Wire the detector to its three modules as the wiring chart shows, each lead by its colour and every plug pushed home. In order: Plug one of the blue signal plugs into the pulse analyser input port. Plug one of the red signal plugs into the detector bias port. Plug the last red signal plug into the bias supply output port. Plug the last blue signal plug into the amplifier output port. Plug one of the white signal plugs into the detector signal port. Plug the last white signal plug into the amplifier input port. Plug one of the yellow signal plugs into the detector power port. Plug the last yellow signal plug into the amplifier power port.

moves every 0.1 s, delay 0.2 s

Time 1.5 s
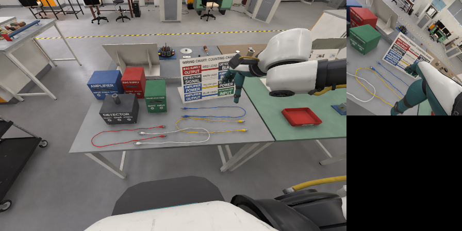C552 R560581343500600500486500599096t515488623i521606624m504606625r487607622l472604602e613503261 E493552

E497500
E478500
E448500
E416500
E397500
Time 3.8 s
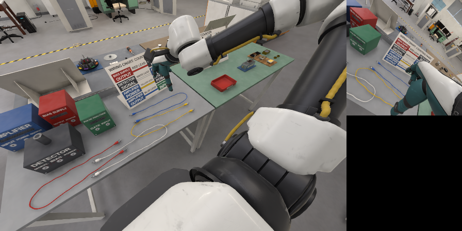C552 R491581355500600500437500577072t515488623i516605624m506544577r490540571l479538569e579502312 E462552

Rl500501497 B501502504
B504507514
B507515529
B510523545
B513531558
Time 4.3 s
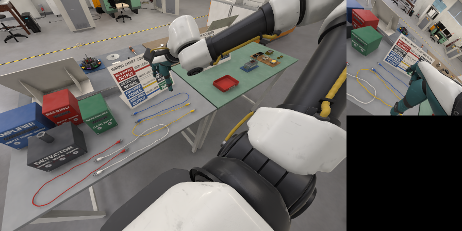C552 R491581354499600500437500577072t515488623i515606624m507544575r490540566l478539560e579502311 E462552

B516536568
B517539572
B517540575
B516538573
B514535568
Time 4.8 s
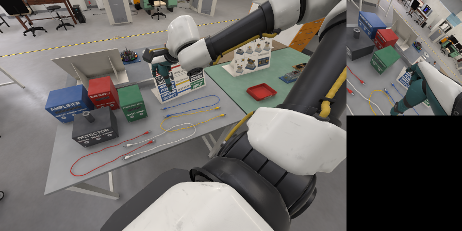C552 R491581354500600500437500577072t515488623i515606624m507544575r490540566l478539560e583501309 E462552

B513530558
B510523545
B507516530
B503507514
hold
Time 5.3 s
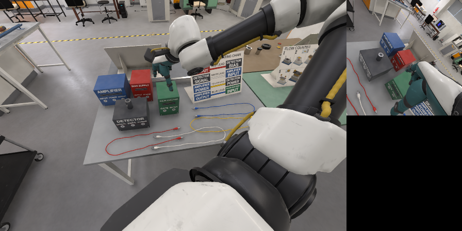C552 R492581355500600500437500577072t515488623i515606624m507544575r490540566l478539560e583503311 E462552

hold
hold
hold
hold
hold
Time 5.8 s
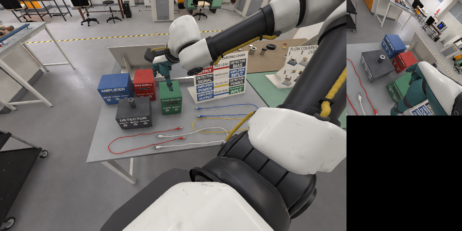C552 R491581355500600500437500577072t515488623i515606624m507544575r490540566l478539560e579503312 E462552

hold
hold
hold
hold
hold
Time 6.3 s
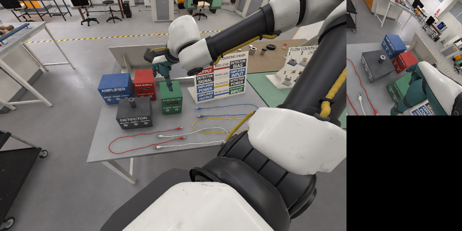C552 R492581355500600500437500577072t515488623i515606624m507544575r490540566l478539560e579502312 E462552

hold
R498498501
R499497503501500501500
R500495506502500502500
R502493508503500502500
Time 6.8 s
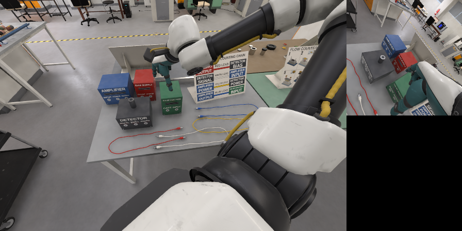C552 R491581355500600500437500577072t515488623i515606624m507544575r490540566l478539560e579502312 E462552

R503492511503500502500
R502492512504501503500
R503491514504501503500
R504490516505501503500
R506490518505501504500
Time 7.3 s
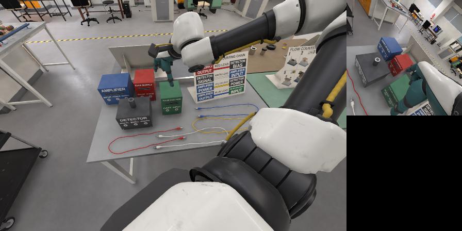C552 R492578360495600505437493578072t515488623i515606624m507544575r490540566l478539560e584508313 E462552

R507490520506502504500
R508490521506502504500
R509491522506502504500
R510492523506503504500
R512495524506504504500
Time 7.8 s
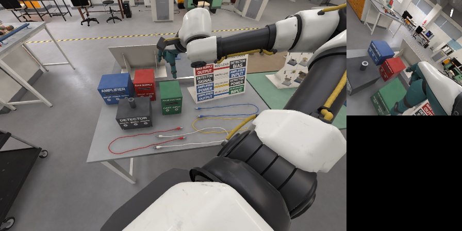C552 R496573371489598514440482578072t515488623i515606624m507544575r490540566l478539560e591521314 E462552

R513497524505504504500
R513500524505504504500
R513502524504504504500
R512505523503505503500
R510508522502505503500e494551504
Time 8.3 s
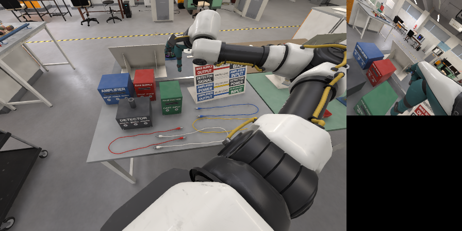C552 R503572383483596523446471579072t515488623i515606624m507544575r490540566l478539560e596542316 E462552

R508512520502505502500e490553504
R506516518501504502500e483558503
R504519517500504502500
R500521515499504502500
R496524512498503501500
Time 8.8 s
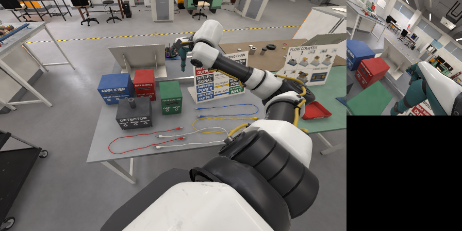C552 R508578394480594527454467582072t515488623i515606624m507544575r490540566l478539560e592568318 E462552

R492526509496502501500
R488528506495502500500
R484528504495501500500
R480528501495500500500
R478527499495500499500
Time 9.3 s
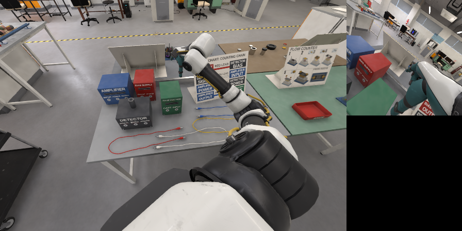C552 R505591399479595522458471586072t515488623i515606624m507544575r490540566l478539560e577592318 E462552

R476525496494500499500
R474524494494500499500
R472521492494500498500
R471519490494500498500
R470516489493499498500
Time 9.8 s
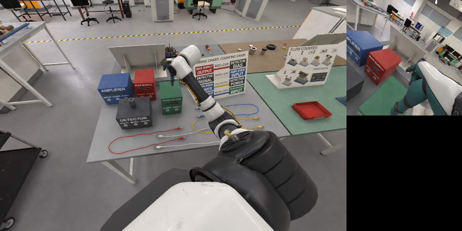C552 R494605397480597512458480588072t515488623i515606624m507544575r490540566l478539560e555607316 E462552

R471514487493499498500
R470512486494498498500
R471510484495498498500
R472508484495497498500
R473505484495497498500
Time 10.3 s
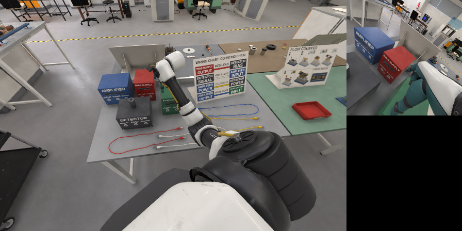C552 R480614391483599501455492589072t515488623i515606624m507544575r490540566l478539560e534613313 E462552

R475504485495497498500
R478502485496498498500
R481501487497498498500
R484500488497498499500
R487500490498498499500
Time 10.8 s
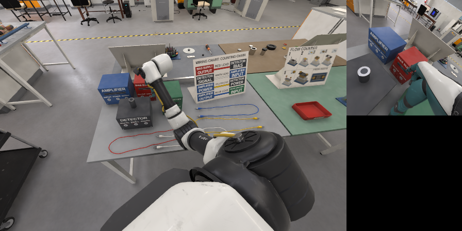C552 R468617384487599492452501588072t515488623i515606624m507544575r490540566l478539560e519614309 E462552

R491500492498498499500
R493499494
hold
hold
hold
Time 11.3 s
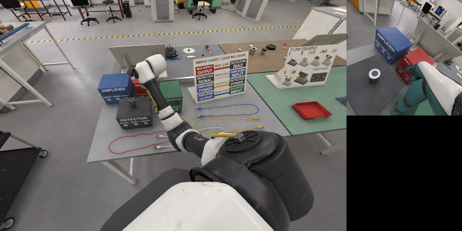C552 R463617380489599489449504586072t515488623i515606624m507544575r490540566l478539560e512613307 E462552

hold
R500498498
R499497497
R499496497
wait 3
R495502501498498497500
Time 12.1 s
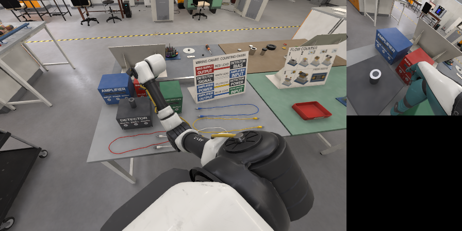C552 R463617380489599489449504586072t515488623i515606624m507544575r490540566l478539560e512613307 E462552

R489506504495496493500
R483513507492494489500
R482519508491492487500
R481522507491491487500
R483522506491491487500
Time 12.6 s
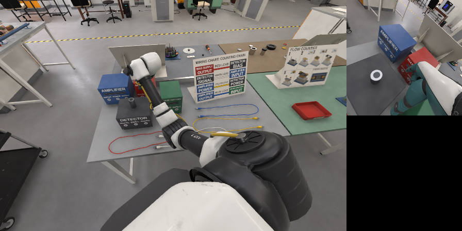C552 R459620381498598482446514583072t515488623i515606624m507544575r490540566l478539560e506608309 E462552

R484516503491491487500
R486512502492492488500
R489516500495494491500
R494523499497496494500
R498519497
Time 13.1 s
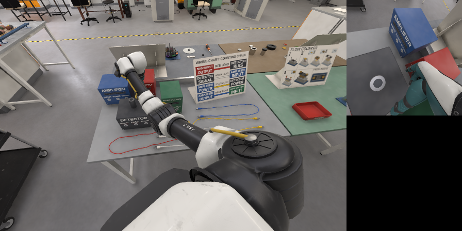C552 R452630384523592468440539570072t515488623i515606624m507544575r490540566l478539560e494592315 E462552

hold
hold
hold
hold
R500498498
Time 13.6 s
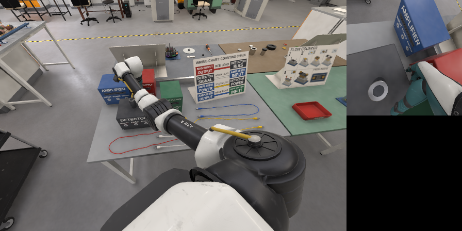C552 R451636384529590467440544567072t515488623i515606624m507544575r490540566l478539560e491589316 E462552

R500498496
R500498494
R500498493
R501499493
R501499494
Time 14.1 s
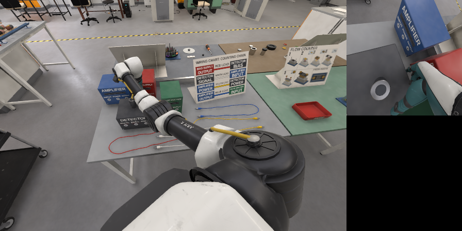C552 R451636383529590467440544567072t515488623i515606624m507544575r490540566l478539560e491590315 E462552

R501498494
R500498494
R500498493
R500498492
R501498492
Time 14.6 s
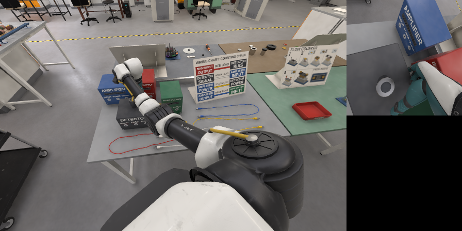C552 R452636380529590467440544567073t515488623i515607623m507544575r490540566l478539560e492593313 E462552

R500498498500500500500i502496502
hold
Ri503494503
Ri502495502
Ri502494502
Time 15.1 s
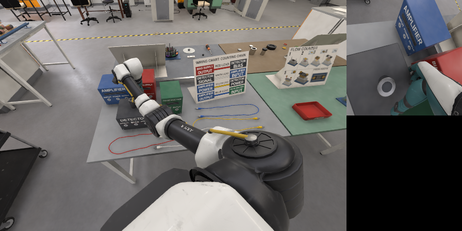C552 R452636380529590467441544568073t515488623i514608623m507544575r490540566l478539560e492594312 E462552

Ri502494502
hold
R500499496499498499500
R500499494499497499500i502494502
R500498490
R501499486
R501499483i503491504
R501499479i504488505
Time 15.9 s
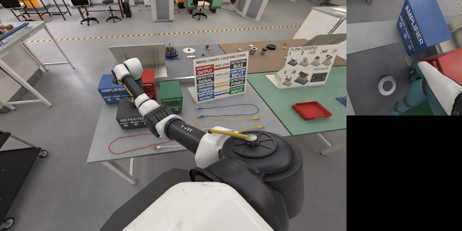C552 R452636379530590467440544567074t515488623i514609622m507544575r490540566l478539560e492594312 E462552

R501499476i506484506
R501502473i507479508
R502504473i508477509
R502506473i509475510
R502508476i510474510
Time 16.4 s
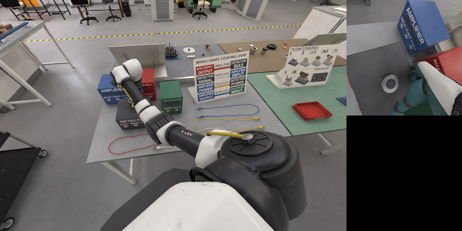C552 R453635374528591469441542569078t515488623i510616618m507544575r490540566l478539560e493600306 E462552

R501509478i511473510
R501511480
R501510482i512475510
Ri513474510
Ri513474510
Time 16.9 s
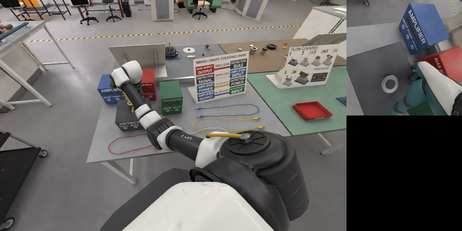C552 R453634370527592470441540570078t515488623i510617618m507544575r490540566l478539560e493604303 E462552

hold
hold
Ri510474509
Ri510474509
hold
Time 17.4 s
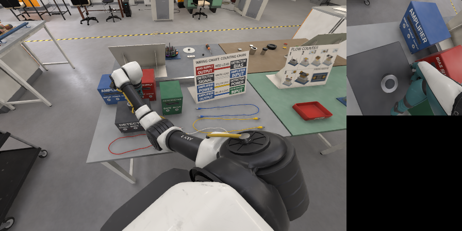C552 R453634369527591469441541570078t515488623i515617618m507544575r490540566l478539560e493604302 E462552

R501505485
R501505483
R501504481
R501505481i507475509
R501505480
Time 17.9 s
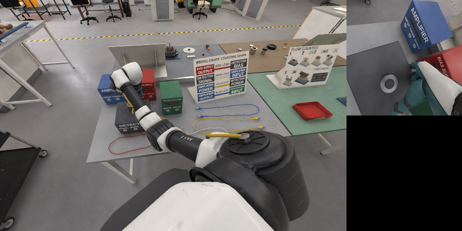C552 R453635368528591469441542569077t515488623i517616619m507544575r490540566l478539560e493604302 E462552

R501506481
Ri507474509
Ri506475509
hold
hold
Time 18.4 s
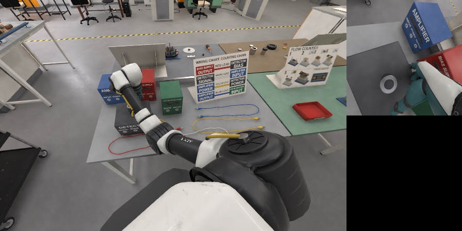C552 R454634365527591469441541570078t515488623i517616619m507544575r490540566l478539560e493606300 E462552

hold
Ri505476508
hold
R501504490t500506501i502485506
R500503496t500512501i500490504
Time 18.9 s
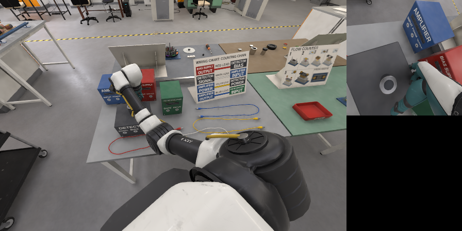C552 R454635365528591468441542569077t515488623i517614620m507544575r490540566l478539560e493606299 E462552

R499497503t500514501i500491504
R498475510t500511497
R498459512t500510491i500494502
R499466508t501512483
Rt501509486
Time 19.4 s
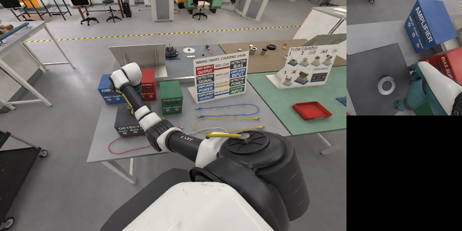C552 R453633367530589466440545566058t515503624i515608623m507544575r490540566l478539560e493603304 E462552

Rt502513491i500503499
hold
R499498499
hold
Rt500501500
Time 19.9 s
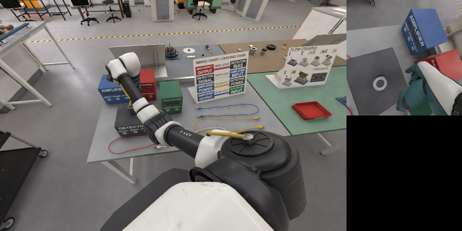C552 R453625370530589467439545566037t517522607i515603625m507544575r490540566l478539560e491599307 E462552

R500498498t500502500
Rt500503500
Rt500502500
Rt500498500
Rt500497500
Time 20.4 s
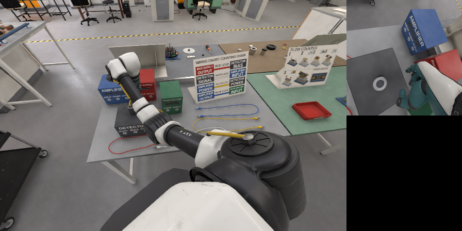C552 R453625370530589467439545566035t517524607i515604624m507544575r490540566l478539560e491599308 E462552

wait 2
Rt499497500i500495502m500500499r500500499
Rt500503499i500484504m500500497r500500497l501500498
Rt500500499i500489501m499500500r500500499l501500500
Rt501500500i500492499m500500501r500500501
Rt500499501i500497495
Ri500493488
Ri501489482
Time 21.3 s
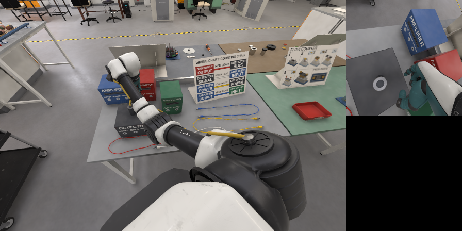C552 R453625370530589467439545566029t517523606i515590626m506544574r490540565l479539559e491599308 E462552

Rt500497500i501490486
Rt499495500i501491494
Ri501490499
Ri501495500
Rt500500499i500497500
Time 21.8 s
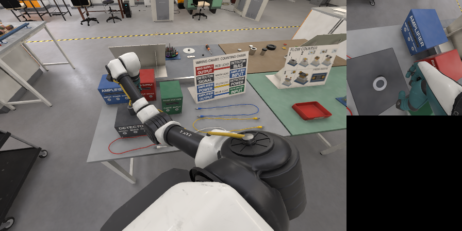C552 R453625370530589467439545566024t516520607i516575608m507544574r490540566l479539560e491599308 E462552

Rt501509498i501494497m500500498r500500498l500500499
Rt501505500i500498500m499500500r499500500l500499500
Rr500500501
Rt501502501m500500501r500500501l500500501
R501499498t500499500i499505500
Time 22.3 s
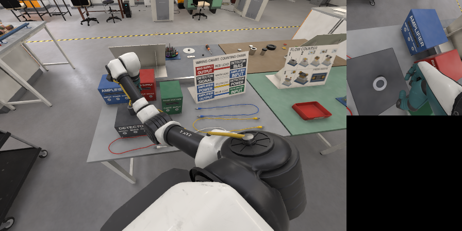C552 R453625370530589467439545566016t516524606i518565606m506544573r490540565l479539559e491599308 E462552

R509500497504501500500
R520502495508502499500i500503500
R534506490512503498500
R544509486515503497500
R551506482516503496500
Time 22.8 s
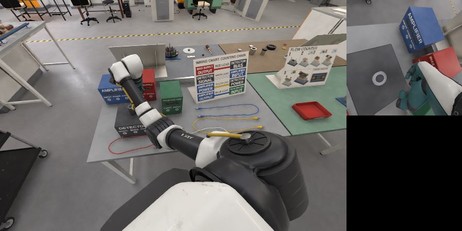C552 R458626369530591472441541570020t517523606i517571608m506544574r490540566l479539560e493603305 E462552

R553500480515504496500
R552494479513504495500
R552493479512504494500
R552494480511504493500
R552497481510504493500
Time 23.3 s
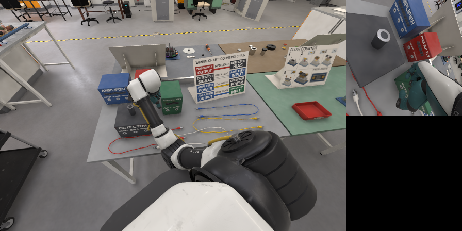C552 R483628362534594494447524581020t517523606i517571608m506544574r490540566l479539560e507620291 E462552

R552502483510504493500
R552508485510505492500
R551515488509505492500
R550520491509505491500
R549524493508505491500
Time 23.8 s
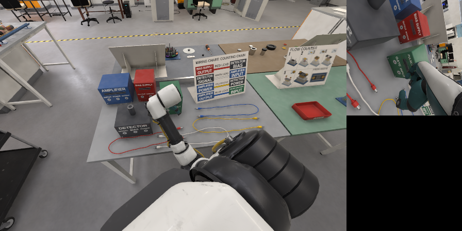C552 R510629355544589508456514589020t517523606i517571608m506544574r490540566l479539560e527630279 E462552

R547526495508505491500
R542524497507504492500
R534520499506503493500
R519512500503502496500
R507504500
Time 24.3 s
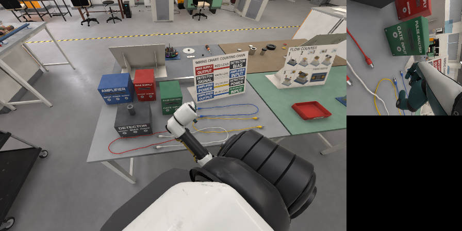C552 R533641354557581516464507593020t517523606i517571608m506544574r490540566l479539560e558630268 E462552

R499499500
hold
hold
hold
hold
